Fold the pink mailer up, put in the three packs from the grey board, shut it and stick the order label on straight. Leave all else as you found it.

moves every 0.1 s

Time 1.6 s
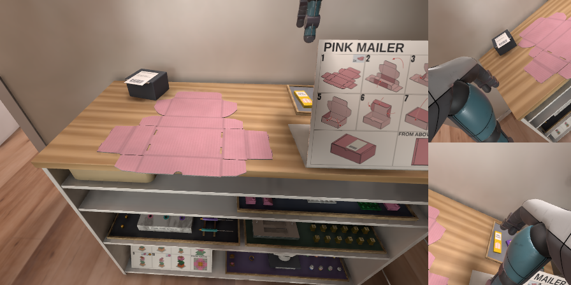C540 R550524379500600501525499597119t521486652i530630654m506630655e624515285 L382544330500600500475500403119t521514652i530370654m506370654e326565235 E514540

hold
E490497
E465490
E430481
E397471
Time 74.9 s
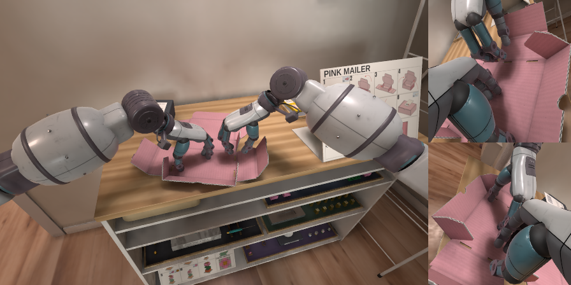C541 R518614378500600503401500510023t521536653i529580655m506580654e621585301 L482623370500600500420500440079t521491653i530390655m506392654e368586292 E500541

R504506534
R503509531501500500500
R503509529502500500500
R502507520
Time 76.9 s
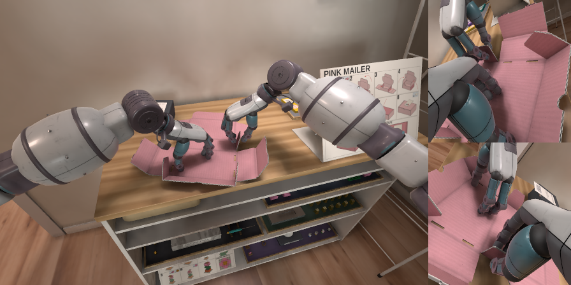C541 R520616393501600505401500510014t521540653i529573655m506575655e614584306 L482623370500600500420500440079t521491653i530391655m506392654e368586292 E500541

Rt500503500i500494500m500495500
Rt500504500i500494499m500494499
Rt500505500i500494500m500494500
Rm500495500
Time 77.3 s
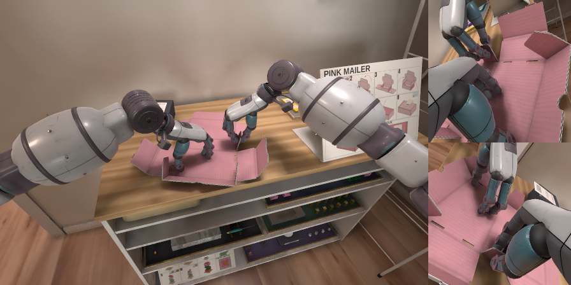C541 R520616393501600505401500510004t522544653i529567655m506569654e614584306 L482623370500600500420500440079t521491653i530390655m506392654e368586292 E500541

Rt500505500m500495500
Rt500503498i500497498m500500499
Rt501508497i500494497m500499499
Rt501513495i500491496m500498498
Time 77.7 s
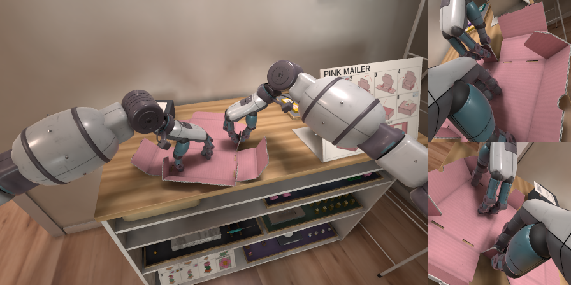C541 R520616393501600505401500510000t522546653i530566655m506567654e614584306 L482623370500600500420500440079t521491653i530391655m506392654e368586292 E500541

Rt501513496i500490496m500497498
R500502501501501500500
R499501497507501499500
R499500493514500498500
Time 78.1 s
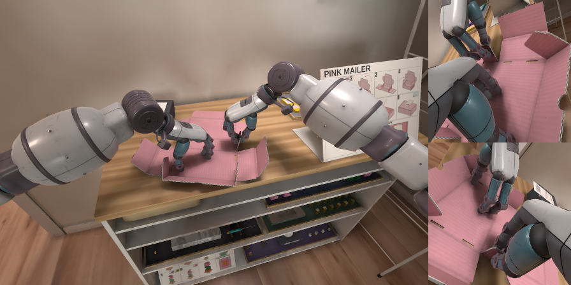C541 R520616392501600508401500511000t522547653i530565654m505566653e616584305 L482623370500600500420500440079t521491653i530391655m506392654e368586292 E500541

R498499490518499498500m501497499
R498500488519500498500
R497500487519500498500e523503479
R497501485519500498500
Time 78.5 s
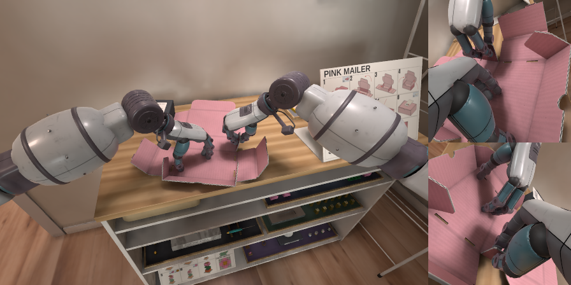C541 R519615388505593537401500511000t521547653i530565654m506566654e624586298 L482623370500600500420500440079t521491653i530391655m506393654e368586292 E500541

R498503483519499498500
R497504480518499498500
R497506479515499499500
R497509480510500499500t504512496
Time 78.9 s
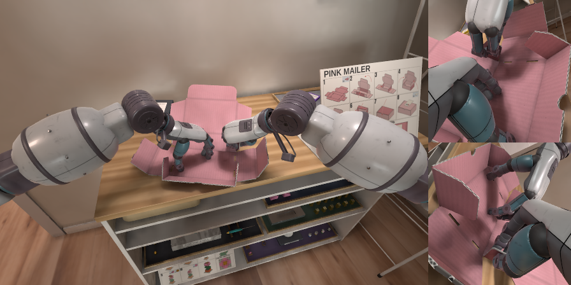C541 R519615382506582557401500511000t519546653i530565654m506566654e631589289 L482623370500600500420500440079t521491653i530391655m506393654e368586292 E500541

R497511482
R498514485499500500500
R498516489494499501500
R498518493490499501500t506512497
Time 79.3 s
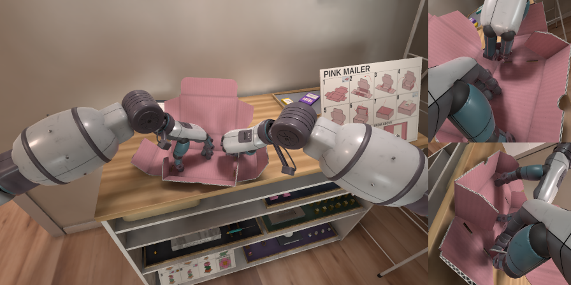C541 R518618377506582556401499511000t519547652i530565654m506567654e633592286 L482623370500600500420500440079t521491653i530390655m506392654e368586292 E500541

R497520499487500501500
R497521502486500501500
R498522505486500501500
R499523505487500501500t502513496
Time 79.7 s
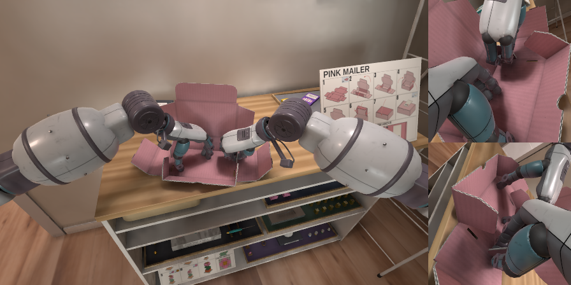C541 R517622376504589545401499511000t521546653i530563654m506566653e631591289 L482623370500600501420500440079t521491653i529390655m505392654e368586293 E500541

R499524504
R500524503494500500500
hold
hold
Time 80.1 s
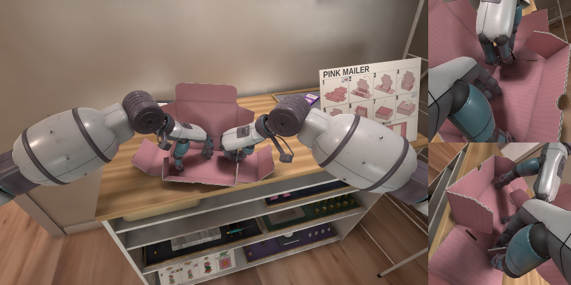C541 R517622377503592539401499511000t521545653i529562653m506565653e629591291 L482623370500600501420500439080t521491653i529390655m505391654e368586293 E500541

hold
L500510501498500502500
L501499502499501500500
L501479502499501500500
L500457503499500500500
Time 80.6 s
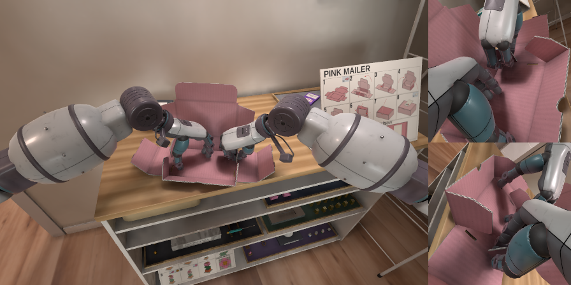C541 R517622376503592538401499511000t521544653i529561653m506564653e630591290 L482618369501600501420501440081t521492653i530390655m505391655e368585292 E500541

L499445502500497499500t500501500e497475510
L497450500500495498500t500503500i500499500m500498500
L493466498500490495500t500506500i500495500m500495500
L490482496501486492500t500509500i500492500m500492500
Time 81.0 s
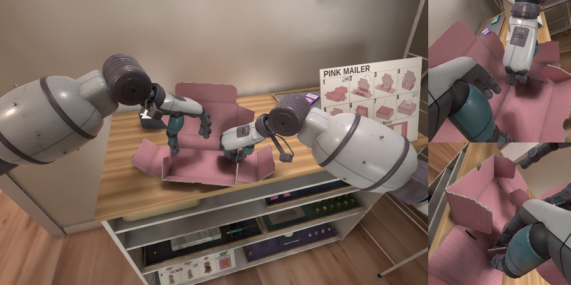C541 R516622376503592538401498511000t521544653i529561653m506564653e629591290 L481600368504600502425504434086t521495653i530389655m505389655e365577294 E500541

L487495494502483490500t500511500i500490500m500490500
L487499494502483490500t500511500i500490500m500489500
L487503494502483490500t500510499i500493500m500489500
L488505494501482491500t501508499i500493499m500491500
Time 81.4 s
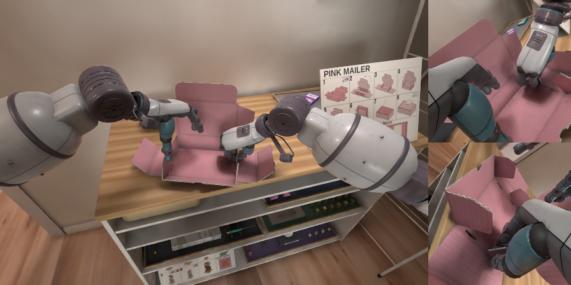C541 R516622376503592538401499511000t521544653i529561653m506564653e629591290 L477598365516598507443515419113t521509653i530376655m505375655e358580284 E500541

L488505494502482491500i500495499
L489505493502483491500
L489505493502483490500e487507475
L489505494502483490500
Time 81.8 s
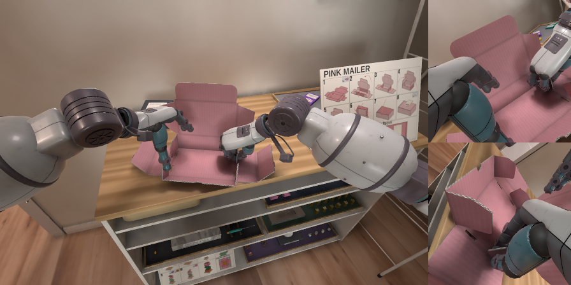C541 R516622376503592538401499511000t521544653i529561653m506564653e629591290 L472599361528595516471525408119t522513652i530373654m505370655e352584274 E500541

L488504494502483491500
L488505493502483491500
L489505493502483491500
L489508493502483490500
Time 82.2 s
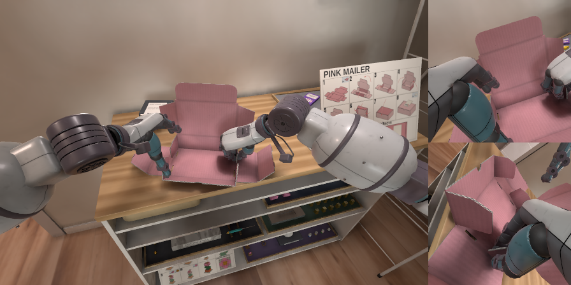C541 R516622376503592538401499511000t521544653i529561653m506564653e629591290 L468599358534590525493529405119t522514652i530373654m505370655e349588265 E500541

L489512493503483490500
L490518494505485490500
L493527496507489492500e498521472
L496533497508494494500e498520470
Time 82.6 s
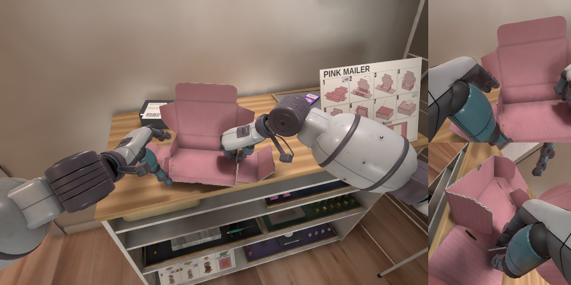C541 R516622376503592538401498511000t521544653i529561653m506564653e629591290 L464606355540582540518536409119t522514652i530373654m505370655e348595255 E500541

L498526499506497497500e499514479
hold
hold
L501503504
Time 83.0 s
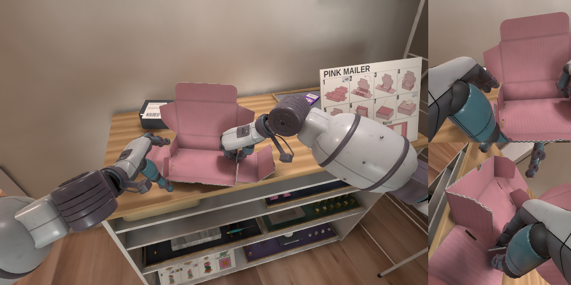C541 R516622376503592538401499511000t521544653i529561653m506564653e629591290 L464610354541579545520540411119t522514652i530373654m505370655e348599250 E500541

hold
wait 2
L500503504
L500504506
hold
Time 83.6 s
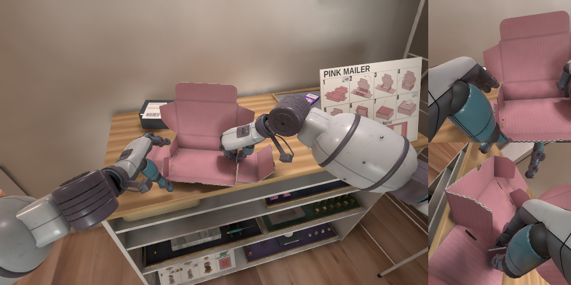C541 R516622376503592538401499511000t521544653i529561653m506564653e629591290 L464611355541580544520540410119t522514652i530373654m505370655e348599250 E500541

hold
hold
L500509503502501495500
L500514504504503490500
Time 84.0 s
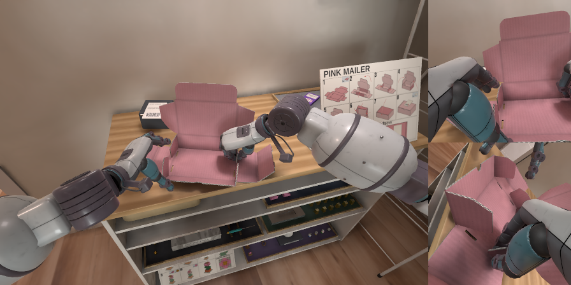C541 R516622376503592538401498511000t521544653i529561653m506564653e629591290 L464611355543578545521540411119t522514652i530373654m505370655e348600249 E500541

L499514510502505486500
L498505518498506485500
L498501523495507485500
L498500523494507486500
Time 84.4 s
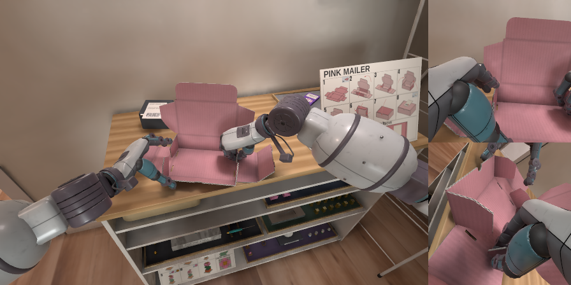C541 R516622376503592538401499511000t521544653i529561653m506564653e629591290 L464613360560569541521535409119t522515652i530373654m505370655e346599244 E500541

L498501521493508487500e493481509
L498502520491509488500t499497501
L498503520490509489500
L499505518489508489500t498496501
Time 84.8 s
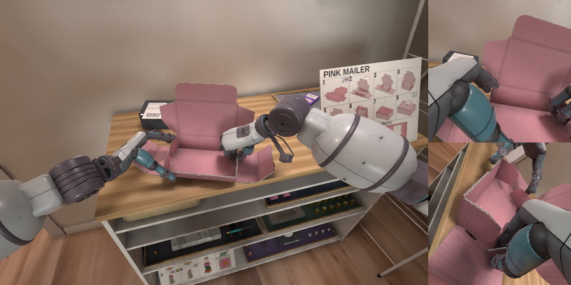C541 R516622377503592538401499511000t521544653i529561653m506564653e629591291 L465613366575561525515522404119t523516651i530373654m505370655e343591249 E500541

L500508514490507493500t497495501
L503511510491505498500
L507510506493499501500t497495501
L510509504495493502500t496495501
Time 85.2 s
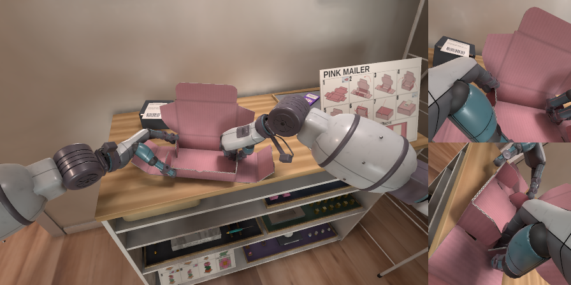C541 R516622377503592538401499511000t521544653i529561653m506564653e629591291 L466614368580558514511510401119t522515651i531373654m505370655e343585255 E500541

L512510503497489502500
L513511504497488502500t499496501i497498499
L513511504497488502500t500496501i496497499e517528506
L513511504496488503500e518526508
